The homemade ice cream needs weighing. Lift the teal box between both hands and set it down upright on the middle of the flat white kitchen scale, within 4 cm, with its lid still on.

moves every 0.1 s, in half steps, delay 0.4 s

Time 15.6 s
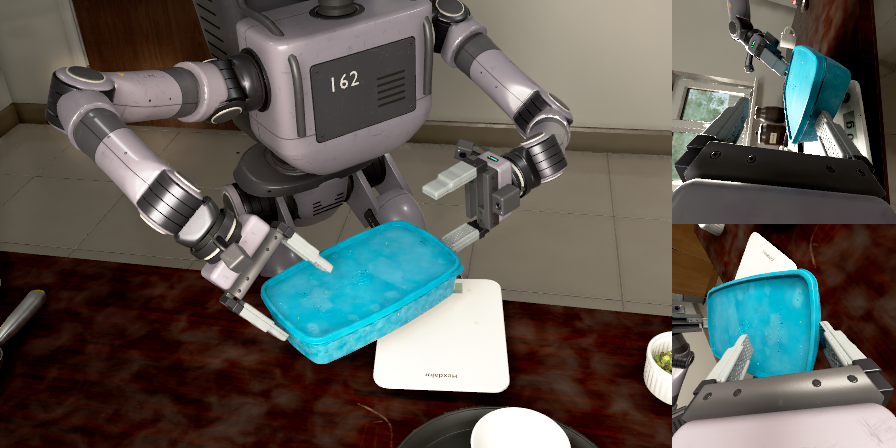C534 R480652437567574502443553437094e401603494 L522643464420509441507600506094e582656565

R567500485500496496500 L545502480496498504500
R554508490 L531508485
R534514497500496496500 L514514491
R518518503 L498518496
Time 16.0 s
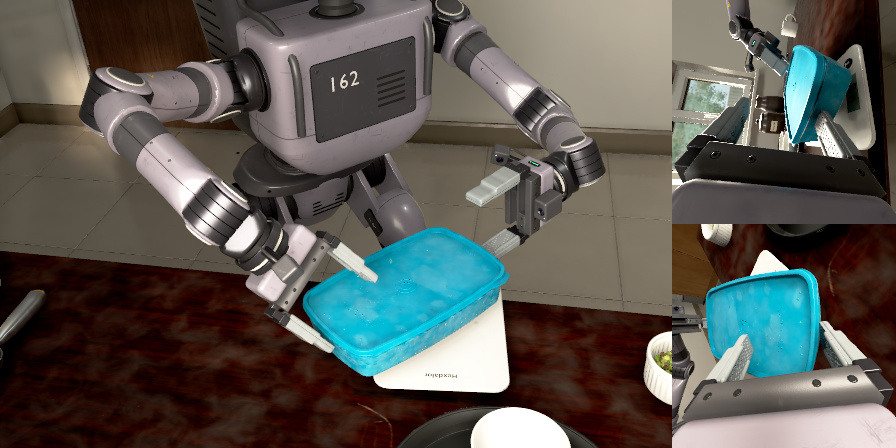C534 R495652431567574504445553436094e416602487 L536643459421509439507600506094e582654563

R510512506 L492514498
R508508508 L490508498
R508510508
hold
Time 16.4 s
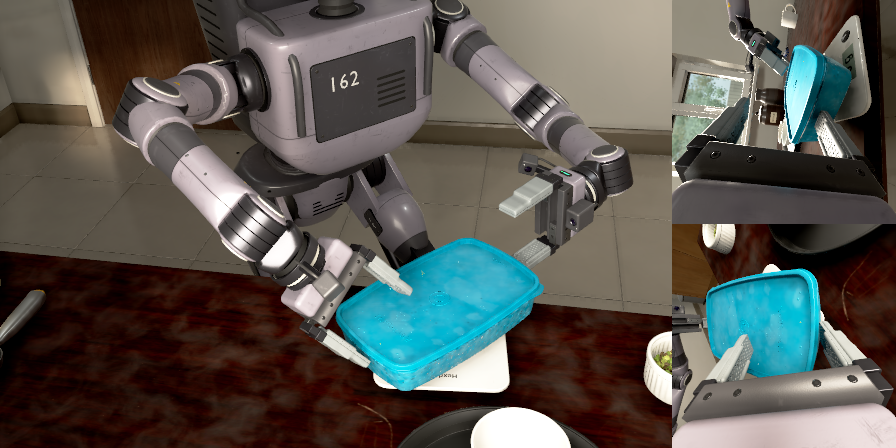C534 R504656428567574505445553435094e427605484 L545647456422509439507600506094e580651561

hold
hold
R498500500 L496494502
R486498493 L502494508
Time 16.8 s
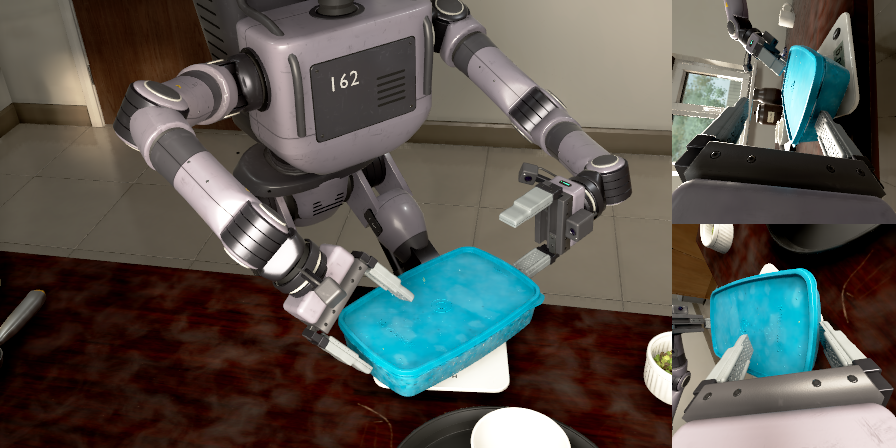C534 R505657427567574504446553435094e427606484 L545650456422509438507600506094e579653561

R473486487 L513494511
R466472489 L521494517e523504517
R460458498 L527484523
R458448506 L533472529
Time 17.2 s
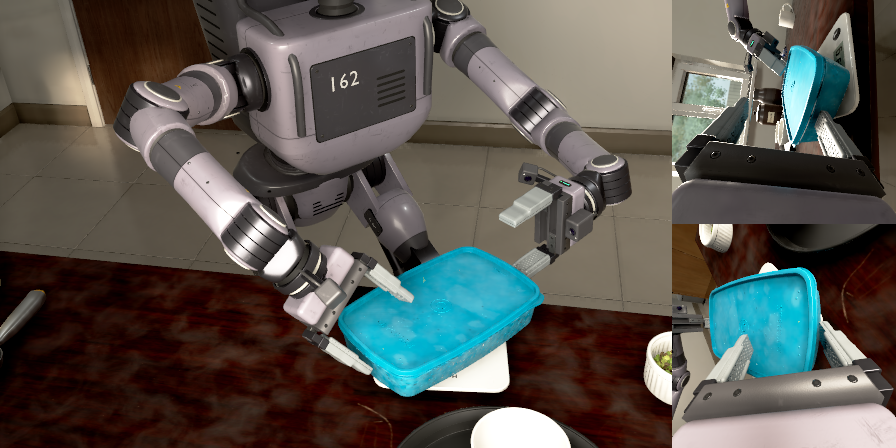C534 R504658427567574505446553435094e427607484 L545650456421509439507600505094e579653562

R455438518 L542466534
R453430528 L548468538
R453426532 L544472536
R457432530 L537478528
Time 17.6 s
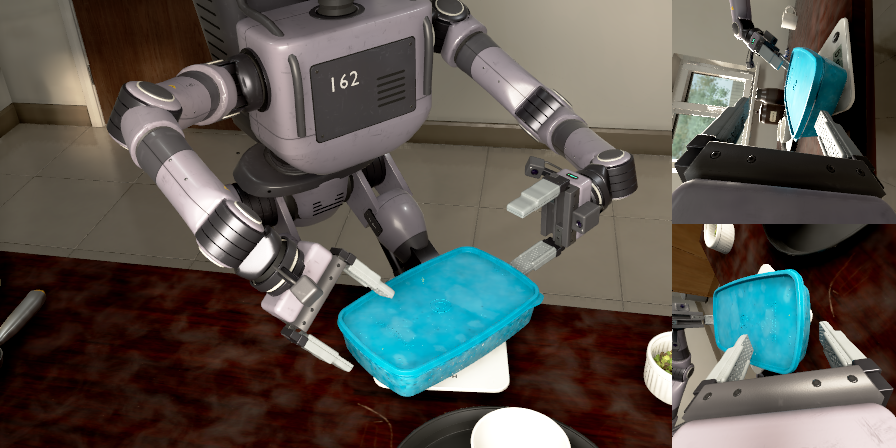C534 R497653426568573506447554435094e423606485 L549648460421507439505600504094e584654565

R469450521 L527484521
R479468515 L517488515
R490484506 L508496506
hold
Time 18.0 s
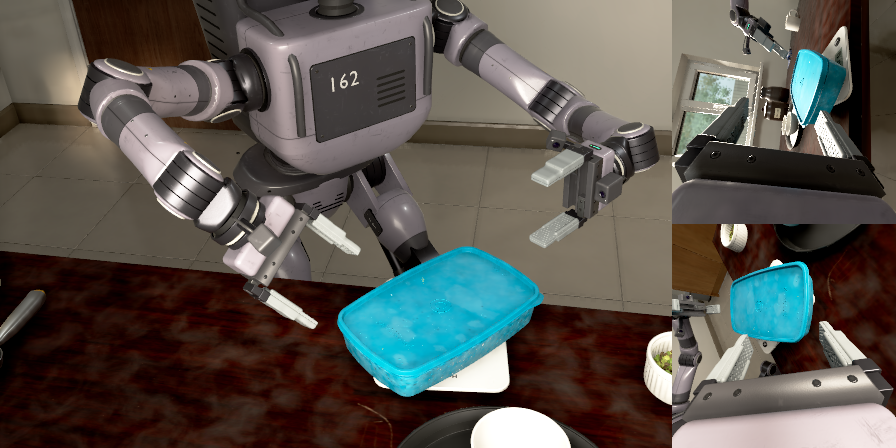C534 R486636432568573505447554434094e411597492 L559641468422507438506600504094e592654572

hold
hold
hold
hold
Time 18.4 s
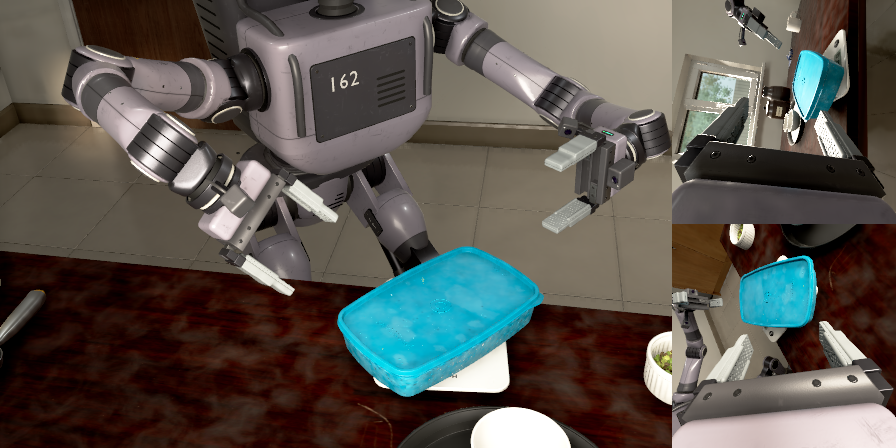C534 R482630434568573505447554434094e408596493 L562639471421507438505600504094e594653574

hold
hold
hold
hold
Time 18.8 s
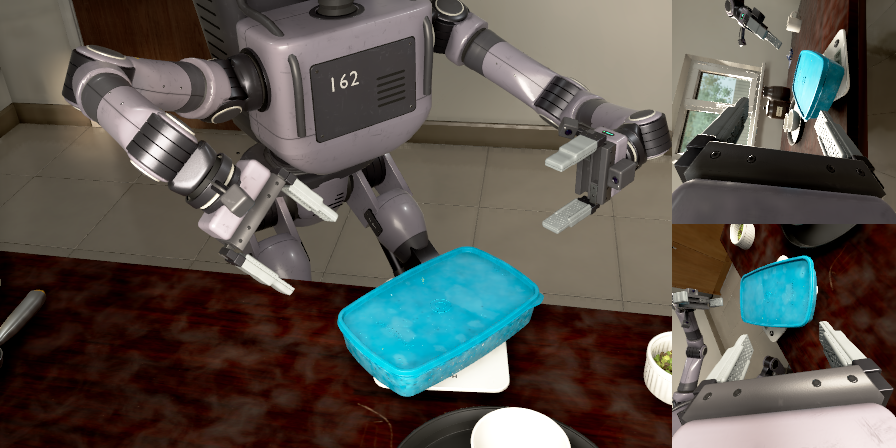C534 R482630434568573506447554434094e408596493 L562639470421507439505600504094e594653573

hold
hold
hold
hold
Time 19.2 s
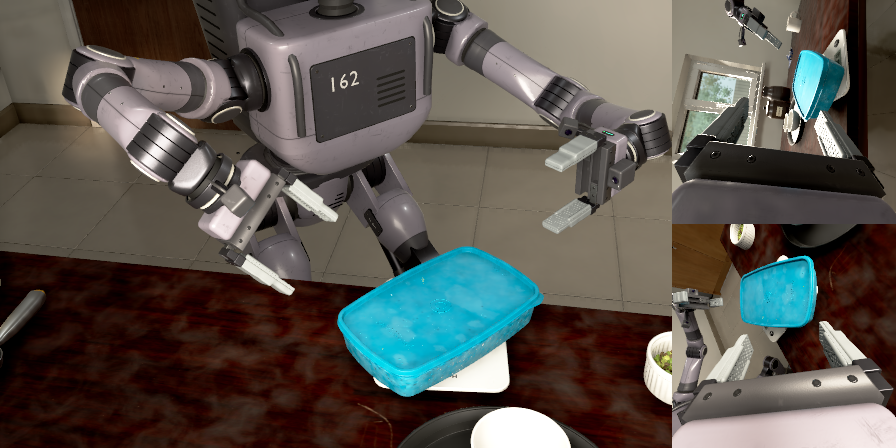C534 R482630434568573506447554434094e408596493 L562639470421507439505600504094e594653573

done
